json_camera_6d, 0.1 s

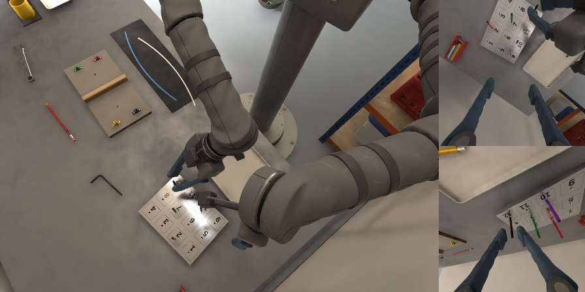R -112 90 696, -58 50 65, 39 87 -32, 24. L 62 164 573, -4 36 93, 38 -86 35, 82. Camera 760, 5 -36 -93
{"right": {"position": [-0.112, 0.090, 0.696], "rotation": [0.719, -0.068, 0.692, 0.387, 0.866, -0.317], "gripper": 0.024}, "left": {"position": [0.062, 0.164, 0.573], "rotation": [-0.924, -0.370, 0.100, 0.381, -0.856, 0.351], "gripper": 0.082}}

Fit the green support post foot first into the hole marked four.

{"right": {"position": [-0.111, 0.081, 0.670], "rotation": [0.716, -0.074, 0.694, 0.395, 0.863, -0.315], "gripper": 0.024}, "left": {"position": [0.062, 0.164, 0.573], "rotation": [-0.924, -0.370, 0.100, 0.381, -0.856, 0.351], "gripper": 0.082}}
